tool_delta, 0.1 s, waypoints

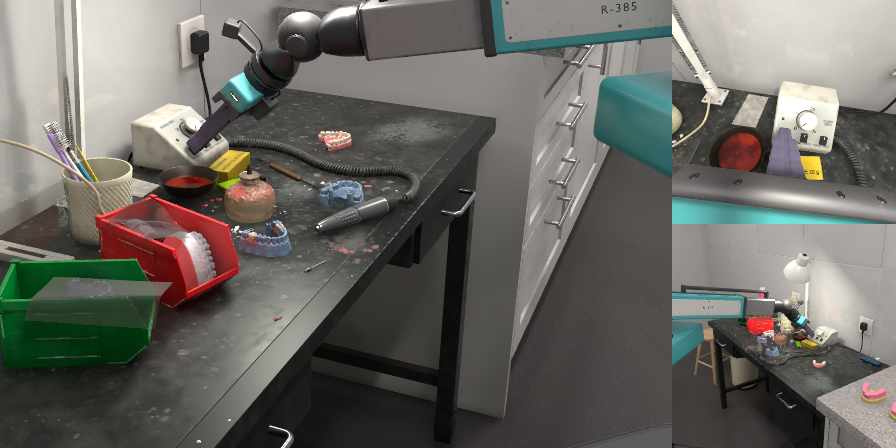R -215 530 1458, -64 72 27, 38 0 92, 0. Camera 587, 1 42 91, 100 -2 0

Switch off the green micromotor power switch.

R500500500500500500500
